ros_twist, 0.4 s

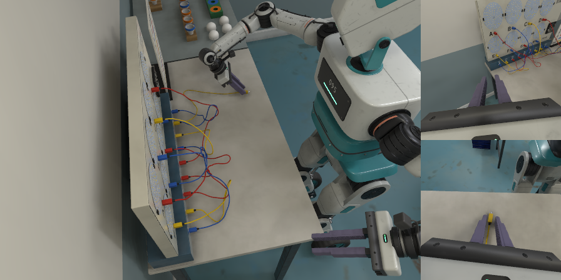R 335 -400 27, -57 9 -82, 15 99 0, 24. L 354 432 306, 81 -30 -50, -34 -94 0, 24. Base. Camera 597 626 1087, -5 -59 -81, -98 18 -8

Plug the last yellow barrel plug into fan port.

right_twist: {linear: {x: -0.015, y: 0.003, z: -0.017}, angular: {x: 0.00, y: 0.00, z: 0.00}}
right_gripper: {position: 0.000}
left_twist: {linear: {x: 0.000, y: 0.000, z: 0.000}, angular: {x: 0.00, y: 0.00, z: 0.00}}
left_gripper: {position: 0.024}
cmd_vel: {linear: {x: 0.000, y: 0.000}, angular: {z: 0.000}}
